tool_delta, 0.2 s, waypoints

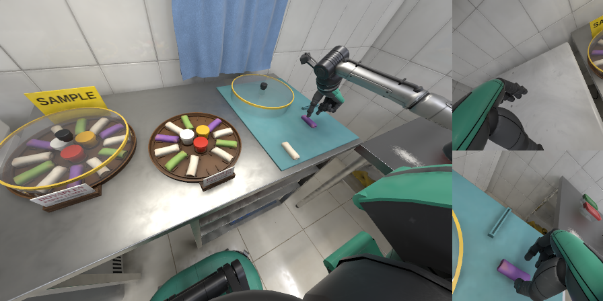R 386 331 490, 0 100 -1, 92 0 40, 20, tips 15 22 125, 15 71 125, 7 43 74, -10 40 66, -21 39 59. L -535 89 -79, 0 100 0, 71 0 -71, 96, tips 15 12 123, 21 -106 124, 4 -106 125, -13 -107 122, -28 -104 102. Base. Head -26 38. Camera 388, 8 77 63, 99 -11 0

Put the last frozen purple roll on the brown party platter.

R500500500500500498499t500500500i500501500m500500499r500500500l499500500 L500500500500500501500 B500500500
